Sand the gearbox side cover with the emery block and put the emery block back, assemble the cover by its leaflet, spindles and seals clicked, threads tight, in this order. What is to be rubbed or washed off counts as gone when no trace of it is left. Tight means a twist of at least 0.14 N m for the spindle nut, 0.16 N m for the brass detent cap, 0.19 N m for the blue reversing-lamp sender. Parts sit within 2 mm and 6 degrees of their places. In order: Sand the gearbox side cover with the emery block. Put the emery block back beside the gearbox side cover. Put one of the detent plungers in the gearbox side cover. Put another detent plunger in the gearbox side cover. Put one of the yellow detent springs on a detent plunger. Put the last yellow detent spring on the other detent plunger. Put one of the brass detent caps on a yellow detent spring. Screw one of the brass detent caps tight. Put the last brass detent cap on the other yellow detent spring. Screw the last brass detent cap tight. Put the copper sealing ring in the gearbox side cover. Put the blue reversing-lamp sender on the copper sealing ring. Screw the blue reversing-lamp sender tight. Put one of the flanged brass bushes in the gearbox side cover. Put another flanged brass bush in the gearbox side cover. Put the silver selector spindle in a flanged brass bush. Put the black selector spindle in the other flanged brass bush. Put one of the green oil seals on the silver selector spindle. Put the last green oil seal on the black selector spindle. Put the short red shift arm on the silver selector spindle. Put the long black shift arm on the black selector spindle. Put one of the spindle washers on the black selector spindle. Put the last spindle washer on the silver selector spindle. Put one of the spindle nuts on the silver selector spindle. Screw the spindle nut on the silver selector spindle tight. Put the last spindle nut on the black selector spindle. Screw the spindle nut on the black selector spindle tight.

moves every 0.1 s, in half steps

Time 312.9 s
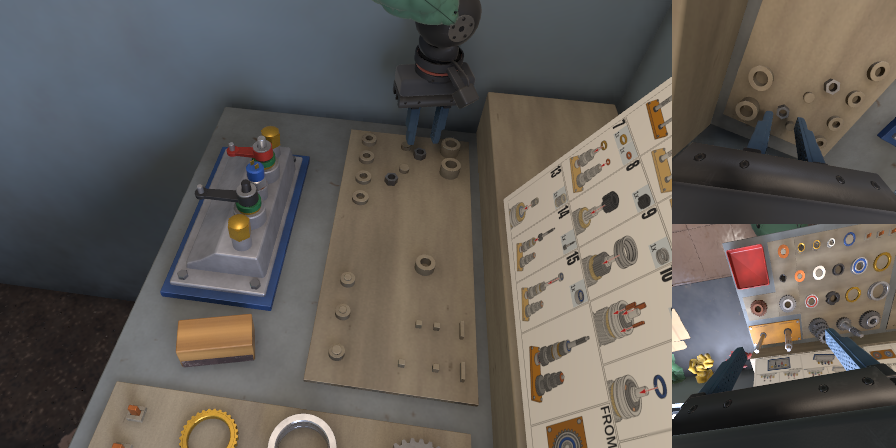C549 R477551199500600500506500600110e429511082 L538638420499600500401499488031e438511382

L503494500e529518473
hold
hold
hold
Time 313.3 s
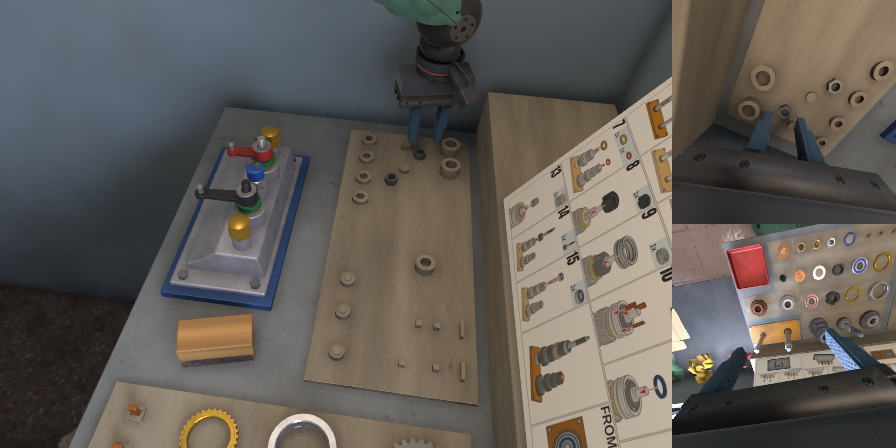C549 R477551199500600500506500600110e429511083 L539639420500600500401500488031e440511380

hold
hold
hold
hold
